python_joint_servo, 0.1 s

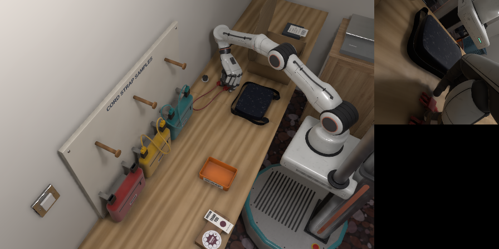R joints 18 69 44 -117 -134 37, 648 -132 22, 8 34 -94, -98 22 0, 20, tips 21 37 177, 22 96 178, 9 61 105, -14 57 94, -31 55 85. Torso joints 541. Camera 114 1022 1368, 34 -48 -81, -82 -57 0
arm.servo_j([0.314, 1.203, 0.773, -2.040, -2.346, 0.642])
arm.gripper.move(0.020)
arm.move_thumb(0.021, 0.037, 0.177)
arm.move_index(0.022, 0.096, 0.178)
arm.move_middle(0.009, 0.061, 0.105)
arm.move_ring(-0.014, 0.057, 0.094)
arm.move_little(-0.031, 0.055, 0.085)
torso.move(0.541)

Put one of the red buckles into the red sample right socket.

arm.servo_j([0.313, 1.223, 0.748, -2.035, -2.352, 0.648])
arm.gripper.move(0.021)
arm.move_thumb(0.022, 0.037, 0.177)
arm.move_index(0.021, 0.096, 0.178)
arm.move_ring(-0.014, 0.057, 0.093)
arm.move_little(-0.030, 0.055, 0.084)
